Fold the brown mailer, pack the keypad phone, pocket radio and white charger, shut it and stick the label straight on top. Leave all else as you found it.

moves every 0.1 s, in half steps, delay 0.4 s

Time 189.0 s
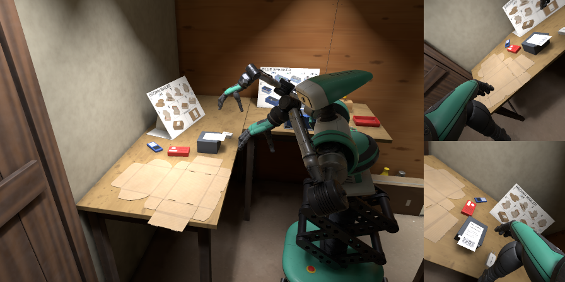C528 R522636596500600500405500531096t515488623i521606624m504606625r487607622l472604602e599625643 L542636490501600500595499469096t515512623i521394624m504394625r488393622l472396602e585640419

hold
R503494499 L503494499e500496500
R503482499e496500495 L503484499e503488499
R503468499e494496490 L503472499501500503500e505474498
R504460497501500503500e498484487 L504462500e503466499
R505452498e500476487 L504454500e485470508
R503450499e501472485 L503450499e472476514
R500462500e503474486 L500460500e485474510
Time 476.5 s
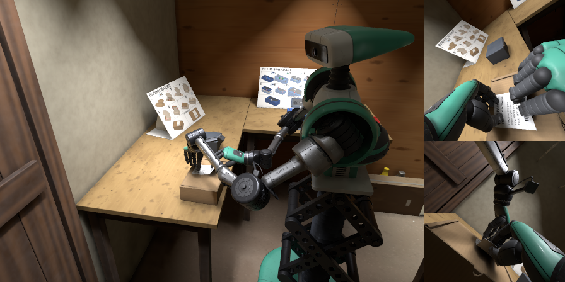C528 R500668509429568520432427506000t517545623i522554625m505553624r488547620l472552609e593647572 L482672513500600499518499402021t515471624i521435625m504435626r488434622l472433610e527634419

Li501499500m500499500
hold
Rt497512495i499489495m500495497 L501496498i501498501
Rt501500500i501500500m500499500 L502472496500500500500t500500501
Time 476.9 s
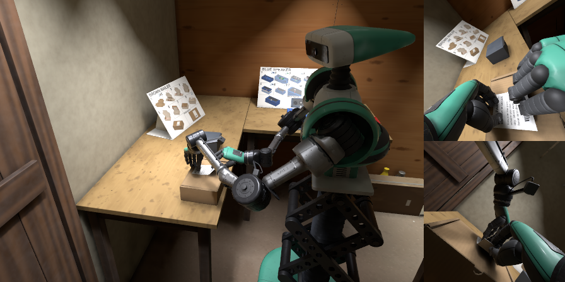C528 R500668508431569520430429507000t516544623i521554625m505553624r488547620l472552609e593647572 L482672513500600500518500402021t515471624i521436625m504436625r488434622l472433610e528635419

Rt500499500i500501500m500501500r500501500l500501500 L514462496
Rt500498500i500502500m500502500r500502500l500502500 L537478490i499501499
Rt499498500i500502500m500503500r500503500l500503500 L540502490i499501499
Rt499497500i500503500m500503500r500504500l500504500 L522516493t500500499
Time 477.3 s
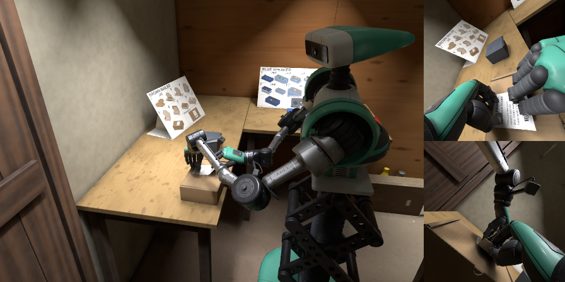C528 R500668508431569520430429507000t516544623i521554625m505553624r488547620l472552609e593647572 L482672513500600500518500402021t515471624i521435625m504435625r488434622l472433610e528635419

Rt499488501i500508500m500509501r500514501l500509500 L505526498
Rt498479501i500513500m500514501r499519502l499513501 L500530500
Rt498476500i500513500m499513501r500515501l500516501 L499524502e501502498
Rt498480499r500511501l500512500 L500514500
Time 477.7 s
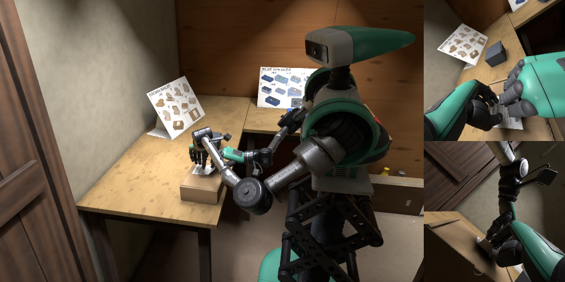C528 R500668508431569520430429507000t517542623i521557625m505556624r488549620l472554609e593647572 L488668511500600500518500402021t515471625i521435625m504435625r488434622l472433610e529635415

R504498500t498487498r500506500 Lt500498500
R511500497t498491499m500501500 Lt500493499i500502500m500501500
R519502494t498493500m500501500 Lt500489497i500504499m500502499
R529500493t498495501 Li500504499
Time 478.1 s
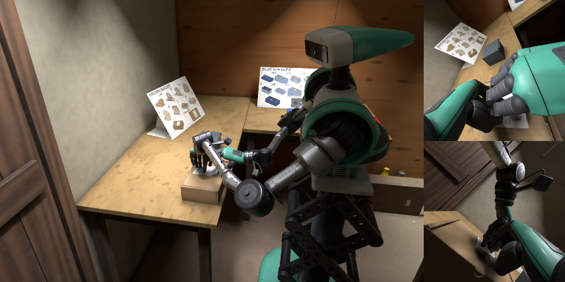C528 R500668508431569520430429507033t516521624i521570625m505570625r488567621l472570610e593647572 L488673512500600501518501402021t516471624i521435625m504435625r488434622l472433610e530637415

R537498490t499496501e512500507 Lt499495499m500501500
R539496491t499498501 Lt499501501i500501500m500500501
R543490514t500500501 Lt499510503i500496501m500498501
R547482557t500501502 Li500495502m500496502
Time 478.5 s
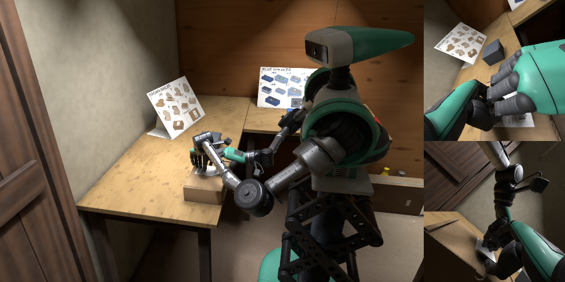C528 R502668508431569520431428507040t514517623i521572625m504572625r488572621l472574609e594647572 L488673512500600501518501402012t516464622i521438624m504437624r488434622l472433610e530636415

R539480592t501503501e557444580 Lt499510502i500494502m500496502
R524480608t501506500e556428582 Lt499510502m500496502
R509480609e555420575 L498496499t499509502i500495502
R502482610e554414563 L498470499t499508502i501494502m500496502
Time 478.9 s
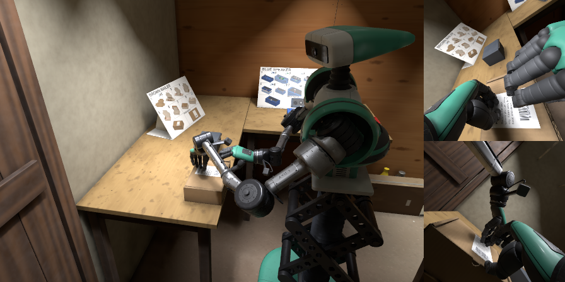C528 R511666510431569520430429507042t514515624i521572625m504572625r488572621l472574609e598647574 L488673512500600501518501402010t516463622i521438624m504438624r488434622l472433610e530636415

R500482602 L511460497t500503501i500497501
R503484588 L537476490t500498499i500502499m500501499
R503488558t500501500 L544504490t501496499
R502494526 L524516493m500502499
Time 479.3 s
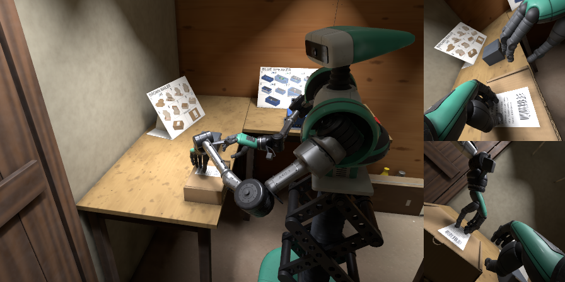C528 R516662532431569520430429507036t515520624i521572625m504572625r488572621l472574609e610633591 L488672511500600500518500402025t515473625i521434626m504434626r488434622l472433610e530636414

L505526498
L497530501i500501500
L499524502
L500512500
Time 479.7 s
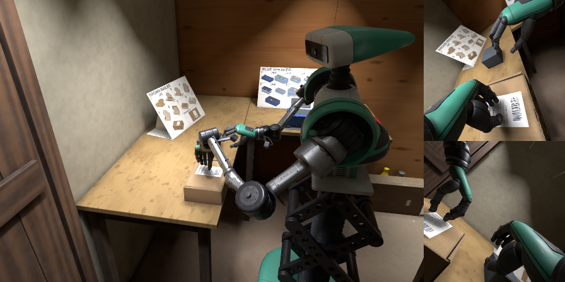C528 R516659548431569520430429507036t515521624i521572625m504572625r488572621l472574609e619618599 L494668510500600500518500402024t515473624i521434626m504434625r488434622l472433610e530636411

L501494498
L501470498
L513460498
L536478492
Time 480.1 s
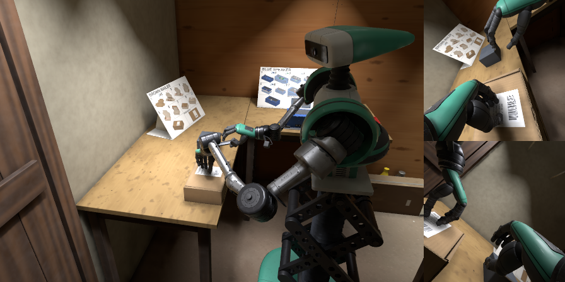C528 R516659548431569520430429507035t515522624i521572625m504572625r488572621l472574609e620617599 L494673510500600500518500402021t515472624i521436625m504436625r488434622l472433610e531638411

L542502489
L524516493
L505524498
L497530501
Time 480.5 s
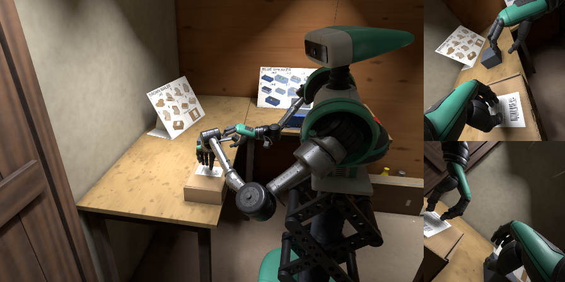C528 R516659548431569520430429507035t515522624i521572625m504572625r488572621l472574609e620617599 L496668510500600500518500402021t515471624i521435626m504435625r488434622l472433610e531637411

L499526502
L500512500
L501494498i500499500
L501468498
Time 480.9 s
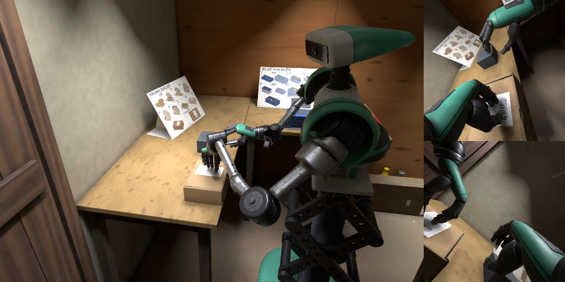C528 R516659548431569520430429507035t515522624i521572625m504572625r488572621l472574609e620617599 L501671508500600500518500402021t515471624i521435626m504435625r488434622l472433610e533638408

L497458501
L500474500
hold
hold
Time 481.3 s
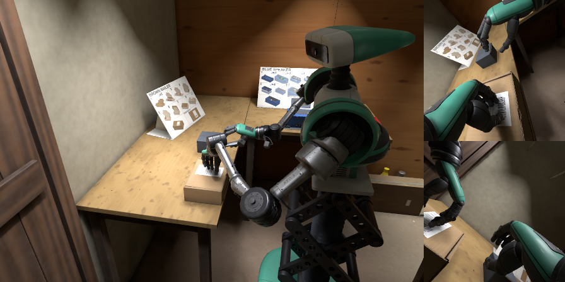C528 R516659548431569520430429507035t515522624i521572625m504572625r488572621l472574609e620617599 L501672508500600500518500402021t515471624i521435625m504435625r488434622l472433610e534639408

hold
L513500500500494500500
L524504502500490500500
L525514500
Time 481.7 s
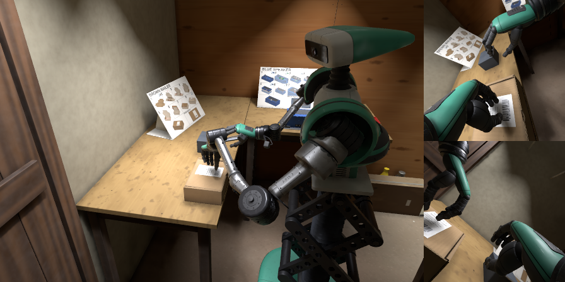C528 R516659548431569520430429507035t515522624i521572625m504572625r488572621l472574609e620617599 L501667508500600500518500402021t515471624i521435625m504435625r488434622l472433610e532637408

L517522498
L507528499
L502530501
L500518500
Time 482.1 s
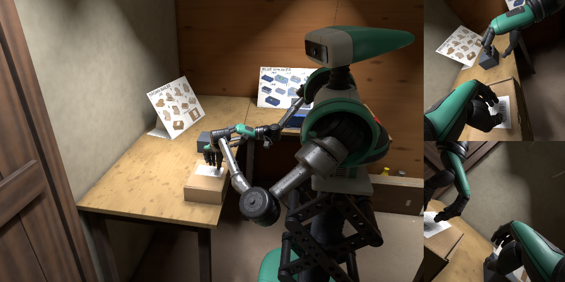C528 R516659548431569520430429507035t515522624i521572625m504572625r488572621l472574609e620617599 L503668508500600500522500402021t515471624i521435625m504435625r488434622l472433610e533638407

hold
L501506498
L500506500
L496504500
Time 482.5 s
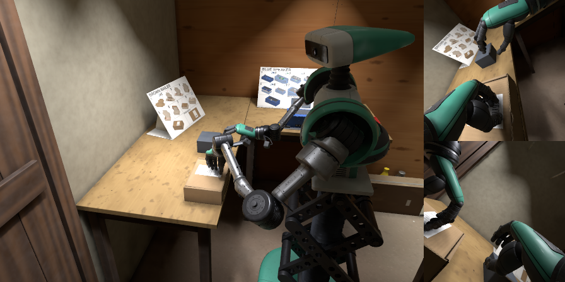C528 R516659548431569520430429507035t515522624i521572625m504572625r488572621l472574609e620617599 L505673508500600500523500403021t515472624i521436625m504436625r488434622l472433610e535640406

L490504501
L482502504
L475502505t499499500m500499500
L470502504t498499500
L471502503
L476502503m499499501
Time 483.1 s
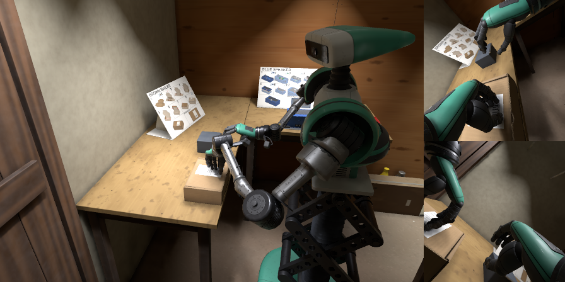C528 R516659548431569520430429507035t515522624i521572625m504572625r488572621l472574609e620617599 L505673508500600500522500403021t516472624i521436625m504436625r488434622l472433610e535640407

L481500501
L488496501t498500501i500499501
L495488502
L497474501t500501500m500499500
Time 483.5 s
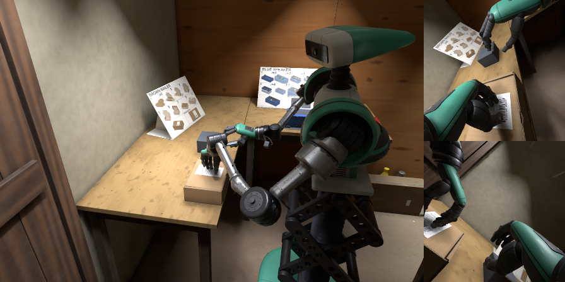C528 R516659548431569520430429507035t515522624i521572625m504572625r488572621l472574609e620617599 L499673509500600500522500403020t516471624i521436625m504435625r488434622l472433610e533639409

L500464500i500501499m501500499
L500474500t501500499
Lt501500500
hold
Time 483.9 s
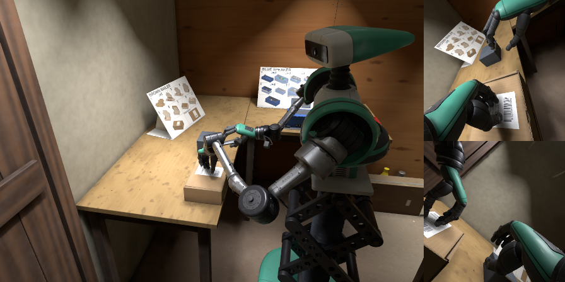C528 R516659548431569520430429507035t515522624i521572625m504572625r488572621l472574609e620617599 L497672510500600500522500403021t514471625i521435626m503435626r488434622l472433610e532638410

hold
R497496505t500494500i500506500m500506500r500506500l501507500 L496490461t500506500i500493500m500494500r500494500l500493500
R496490512t500489500i500512500m500512500r500512500l501511500 L491478425t500512500i500488501m500489501r500490500l500489500
R493484517t500484500i500516500m500516500r500515501l500515500 L489472406t500517500i500483501m500484501r500489500l500485500
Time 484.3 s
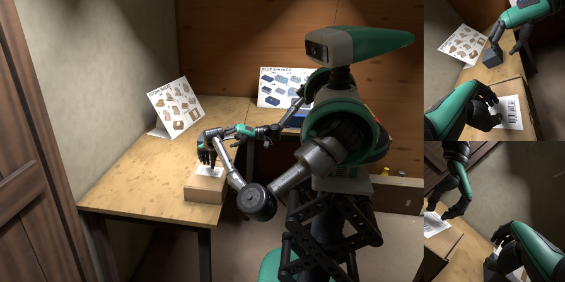C528 R516659548431569520430429507035t515522624i521572625m504572625r488572621l472574609e620617599 L497667510500600500522500403021t514471624i521436625m504435625r488434622l472433610e531637410

R491480518t500485500i500515500m500515500r500515500l500513499 L488472400t500518500i500482500m500483500r500486500l500483499
R489480524 L489472399t500517500i500484500m500483500r500485500l500485498
R488478526l500504499 L488472400r500485500
R489478524r500502500 L488472400i500495500m500494500
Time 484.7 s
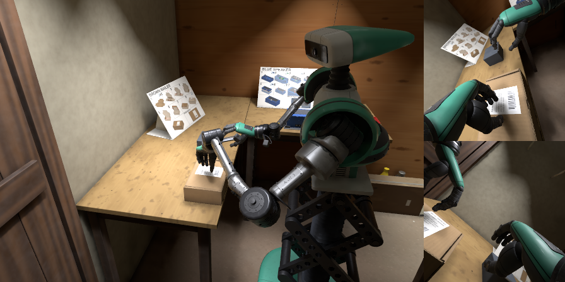C528 R515658550431569520430429507050t515515624i521580625m504580625r488580621l473582609e620616600 L495664500499600500522500403036t515479625i521427626m504427625r488428622l472425610e532636404

R490480522 L487472398l500498499
R492482519 L487470398l500499500e534446428
R493484517 L486470399l500499500
R494488515 L488474409
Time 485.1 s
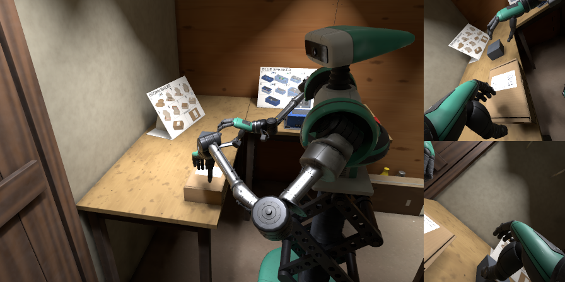C528 R513654555431569520430429507074t515503624i521592625m504592625r488592621l472593608e622612601 L493658479499600501522501403073t515497625i521409626m504409626r488410622l472408608e537630387

R495492513 L491480425
R498494508 L494488456
hold
hold
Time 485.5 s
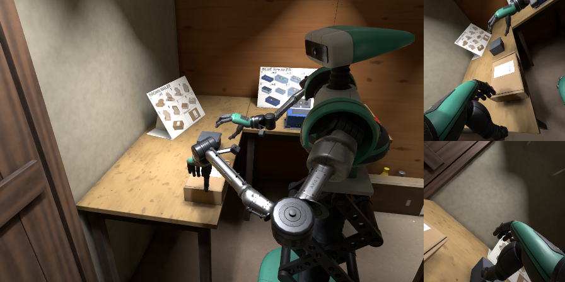C528 R511650558431569520430429507075t515502624i521592625m504592625r487593622l472594608e623608602 L491653460499600501522501403075t515498625i521408626m504408626r488408622l472406608e545619371

hold
hold
hold
hold
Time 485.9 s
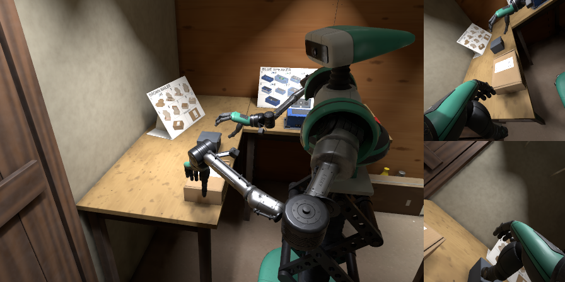C528 R511649560431569520430429507075t515502624i521592625m504592625r487593622l472594608e624607602 L489650450500600501522501402075t515498625i521408626m504408626r488408622l472406608e549613365

hold
L500498500
hold
hold
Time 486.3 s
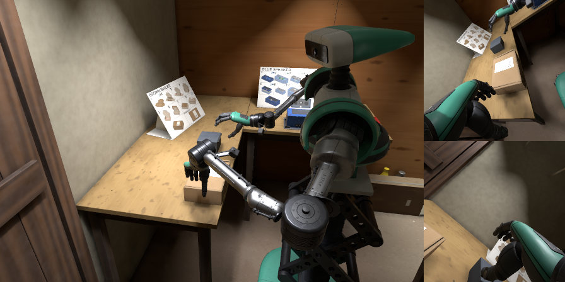C528 R511649560431569520430429507075t515502624i521592625m504592625r487593622l472594608e624607602 L489650450500600500522501402075t515498625i521408626m504408626r488408622l472406608e549613366

hold
hold
R500500500
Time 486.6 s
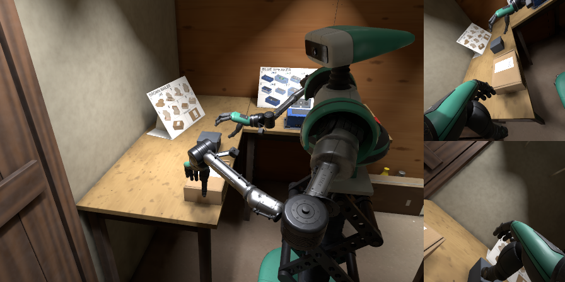C528 R511649560431569520430429507075t515502624i521592625m504592625r487593622l472594608e624607602 L489650450500600500522500402075t515498625i521408626m504408626r488408622l472406608e549613366

done
